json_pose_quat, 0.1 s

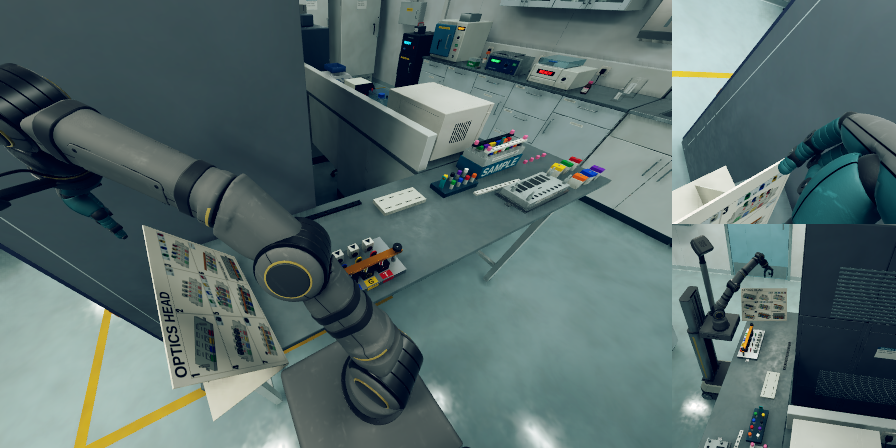R 421 348 394, -13 -7 -99, 84 52 -15, 32, tips 13 8 104, 13 70 105, 5 36 62. Base. Camera 12 123 677, 62 -32 -72, -45 -89 0
{"arm": {"position": [0.421, 0.348, 0.394], "rotation": [0.041, -0.484, -0.872, 0.064], "gripper": 0.032, "thumb": [0.013, 0.008, 0.104], "index": [0.013, 0.070, 0.105], "middle": [0.005, 0.036, 0.062]}, "base": [0.000, 0.000, 0.000]}

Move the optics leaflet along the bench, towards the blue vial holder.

{"arm": {"position": [0.407, 0.348, 0.394], "rotation": [0.041, -0.434, -0.897, 0.075], "gripper": 0.033}}
